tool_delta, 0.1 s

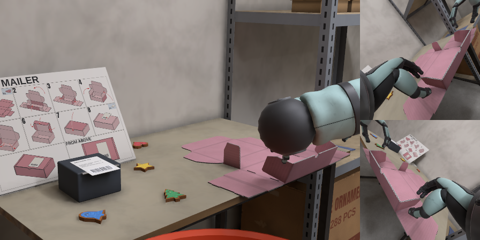R 464 379 1342, -35 93 -2, -89 -33 33, 38, tips 12 14 104, 18 65 105, 3 65 105. L 260 378 1153, 5 93 35, 26 33 -91, 38, tips 12 -14 104, 18 -65 105, 3 -65 105. Base. Camera 471, 0 25 97, 100 -1 0

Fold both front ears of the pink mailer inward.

R500496501496504517501t500501500i500500500m500501500 L500504501505503482501t500500500i500500500m500499500 B500500500
